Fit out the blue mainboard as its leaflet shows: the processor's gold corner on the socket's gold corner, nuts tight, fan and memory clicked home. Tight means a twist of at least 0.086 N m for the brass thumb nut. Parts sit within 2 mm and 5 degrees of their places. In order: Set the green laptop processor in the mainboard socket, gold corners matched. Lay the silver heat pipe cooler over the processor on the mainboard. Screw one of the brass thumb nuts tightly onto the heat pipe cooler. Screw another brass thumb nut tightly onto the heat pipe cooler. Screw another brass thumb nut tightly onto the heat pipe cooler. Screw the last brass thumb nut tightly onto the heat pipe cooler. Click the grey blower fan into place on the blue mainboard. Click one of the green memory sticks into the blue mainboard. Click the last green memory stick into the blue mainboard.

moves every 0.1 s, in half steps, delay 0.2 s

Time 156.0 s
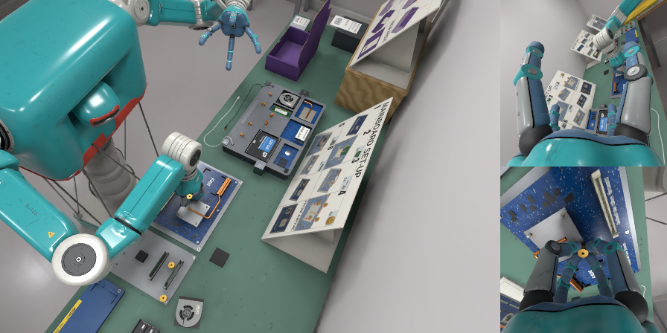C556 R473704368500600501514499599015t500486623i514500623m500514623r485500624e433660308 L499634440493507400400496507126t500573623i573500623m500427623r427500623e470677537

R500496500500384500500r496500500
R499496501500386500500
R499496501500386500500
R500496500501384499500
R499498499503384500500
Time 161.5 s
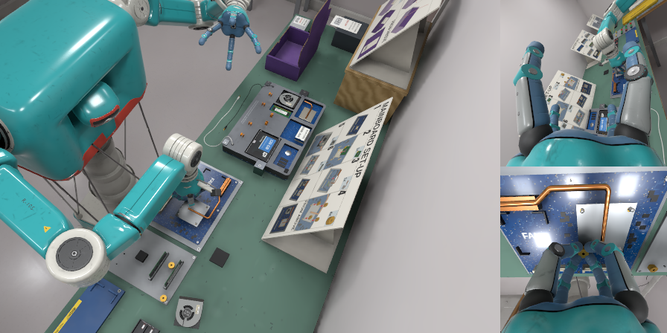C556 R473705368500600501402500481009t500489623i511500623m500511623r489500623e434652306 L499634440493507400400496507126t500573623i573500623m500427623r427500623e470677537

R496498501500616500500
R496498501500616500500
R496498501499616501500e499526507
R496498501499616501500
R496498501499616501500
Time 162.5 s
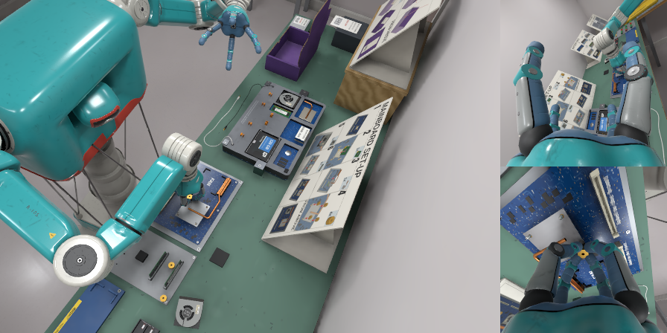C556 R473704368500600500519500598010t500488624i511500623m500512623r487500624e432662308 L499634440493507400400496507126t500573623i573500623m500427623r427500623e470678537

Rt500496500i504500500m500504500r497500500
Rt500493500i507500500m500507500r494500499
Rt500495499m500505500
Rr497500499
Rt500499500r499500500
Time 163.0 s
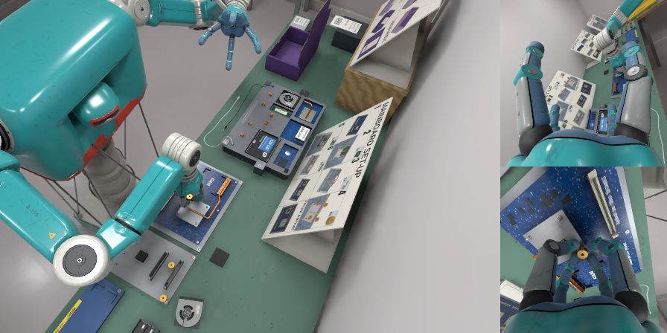C556 R473704368500600500519500598023t500482624i516500623m500517623r482500623e432662308 L499634440493507400400496507126t500573623i573500623m500427623r427500623e470678537

hold
Ri501500500
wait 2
R499494501
R499490501500492500500
R499490501500452500500
R500492500500408500500
R500494500500388500500
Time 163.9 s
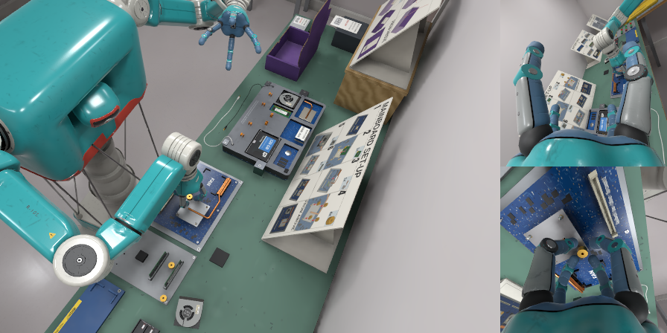C556 R473704368500600500516500599027t500480623i520500623m500519623r480500623e432662308 L499634440493507400400496507126t500573623i573500623m500427623r427500623e470678537

R499496501500386500500
R499496501500384500500
R499496501501384501500
R500496500503384500500
R499498499501384499500
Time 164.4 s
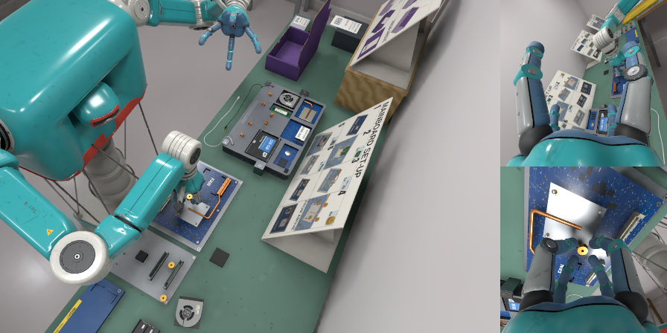C556 R473703368500600500427500568027t500480623i520500623m500519623r480500623e434656307 L499634440493507400400496507126t500573623i573500623m500427623r427500623e470678537

R497498500500384500500
R499496501500384500500
R500496500501384499500
R500498500501384499500
R499498501500384500500
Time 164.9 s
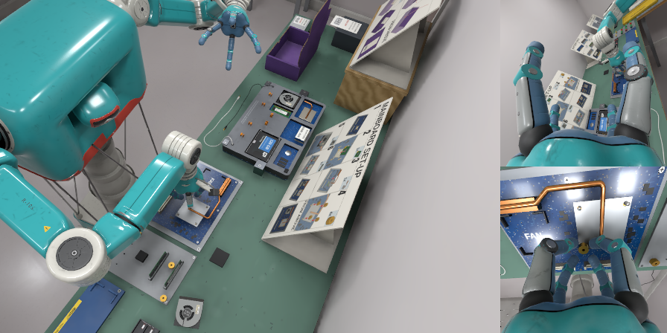C556 R473703368500600500406500466027t500480623i520500623m500519623r480500623e434652306 L499634440493507400400496507126t500573623i573500623m500427623r427500623e470678537

R499496501500384500500
R500496500500384500500
R499498499500384500500
R499498501500384500500
R499498501501384501500
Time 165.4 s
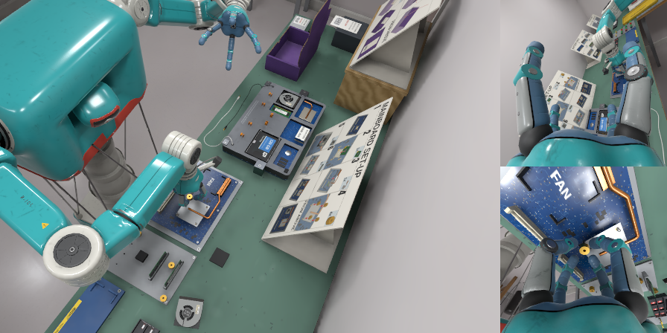C556 R473703368500600500487500401027t500480623i520500623m500519623r480500623e434648306 L499634440493507400400496507126t500573623i573500623m500427623r427500623e470678537

R499498501501384501500
R500496500501386499500
R500496500501384499500
R497496500500384500500
R497498500500384500500
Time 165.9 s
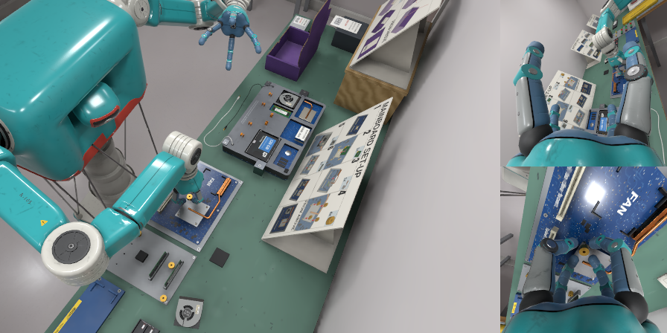C556 R473703368500600501582500443027t500480623i520500623m500519623r480500623e435645305 L499634440493507400400496507126t500573623i573500623m500427623r427500623e470678537

R499500501500384500500
R500504500500384500500
R500506500500392500500t500505500i496500500m500496500r504500500
R499504501500432500500t500506500i495500500m500495500r505500500
R499500501t500506500
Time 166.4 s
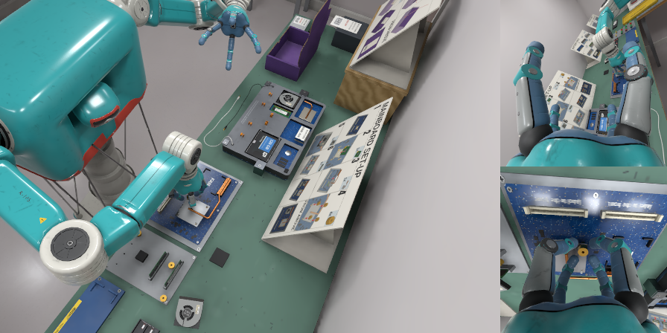C556 R473704368500600500588500547027t500480623i520500623m500519623r480500623e435644306 L499634440493507400400496507126t500573623i573500623m500427623r427500623e470678537

R499498501500496500500t500506500i495500500m500495500r505500500
Rt500506500i495500500m500495500r505500500
Rt500504500i495500500m500495500r505500500
Rt500500499i495500500m500499500r500500499
Ri494500500r500500499
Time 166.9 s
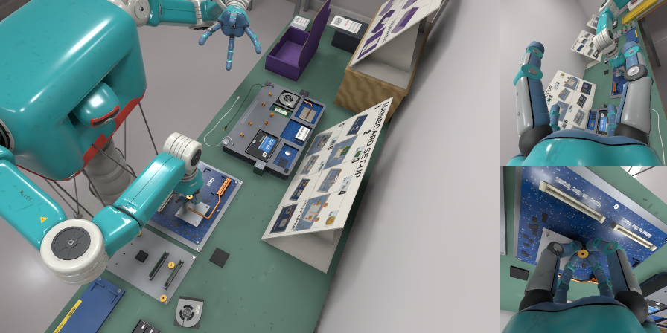C556 R473705368499600500570500571013t500487624i514500623m500514623r485500624e435644306 L499634440493507400400496507126t500573623i573500623m500427623r427500623e470678537

Rt500509496i492500496m500490495r510500495
Rt500515493i485500490m500482490r519500491
Rt500515493i485500489r520500490
R500496500r518500490
R500496500500508500500
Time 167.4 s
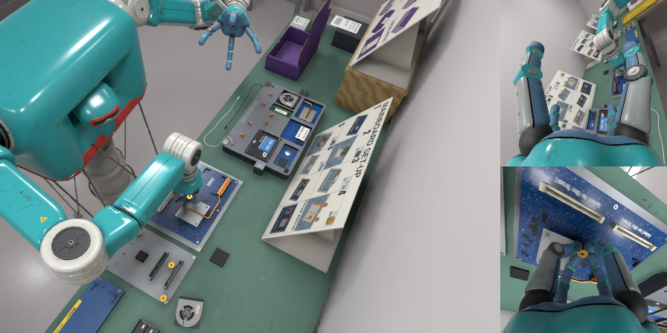C556 R473705368499600500570500571010t500488624i510500623m500512623r486500623e435644306 L499634440493507400400496507126t500573623i573500623m500427623r427500623e470678537

R500496500500548500500i485500491r517500491
R499496501500592500500
R499496501499612499500
R497496500499616499500i484500490m500482489r518500490
R497496500500616500500t500515492i482500489m499480488r520500489
